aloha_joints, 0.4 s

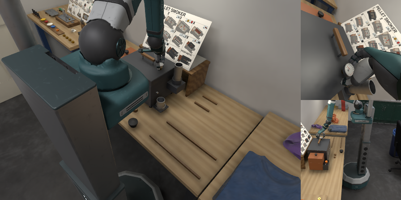R joints -20 58 111 -26 -9, 548 188 1004, 4 -9 -100, 89 46 0, 60, tips 14 9 124, 22 84 126, 4 83 125. Torso joints 923. Base. Camera -205 -395 1658, 54 47 -70, 66 -75 1
[-0.350, 1.012, 1.941, -0.462, -0.160, 0.62, 0.014, 0.009, 0.124, 0.022, 0.084, 0.126, 0.004, 0.083, 0.125, 0.923, 0.000, 0.000, 0.000]

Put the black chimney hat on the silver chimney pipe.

[-0.373, 0.873, 2.160, -0.546, -0.135, 0.76, 0.015, 0.003, 0.124, 0.021, 0.091, 0.125, 0.005, 0.090, 0.125, 0.923, 0.000, 0.000, 0.001]
